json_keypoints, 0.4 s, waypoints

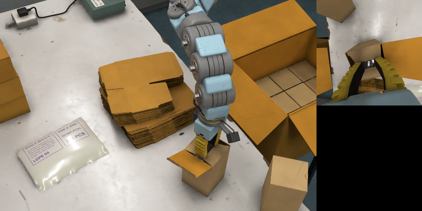R 480 264 165, 0 0 -100, 98 22 0, 31. Base. Camera 1044 735 1139, -43 -52 -74, -77 63 0
{"arm": {"points": [480.2, 264.2, 285.0, 455.2, 258.6, 165.0, 505.0, 269.7, 165.0]}, "base": [0.0, 0.0, 0.000]}

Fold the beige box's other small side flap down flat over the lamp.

{"arm": {"points": [479.7, 264.3, 316.7, 435.2, 254.3, 196.7, 524.2, 274.0, 196.7]}, "base": [0.0, 0.1, 0.000]}
